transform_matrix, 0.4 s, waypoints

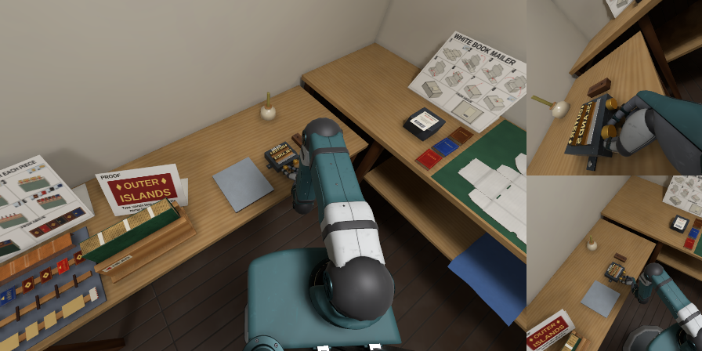R 597 41 35, 76 60 -23, 49 -77 -41, 10, tips 9 30 124, 18 63 126, 7 45 70. Base. Head -2 58. Camera 9 171 923, 53 -2 -85, -3 -100 0
matrix: 0.429 0.486 0.761 0.597 -0.199 -0.771 0.605 0.041 0.881 -0.411 -0.234 0.035; gripper: 0.010; thumb: 0.009 0.030 0.124; index: 0.018 0.063 0.126; middle: 0.007 0.045 0.070
base: 0.000 0.000 0.000
head: -0.034 1.011

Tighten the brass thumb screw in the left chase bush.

matrix: 0.430 0.484 0.762 0.597 -0.200 -0.772 0.603 0.041 0.880 -0.412 -0.235 0.035; gripper: 0.015; thumb: 0.016 0.025 0.124; index: 0.015 0.068 0.125
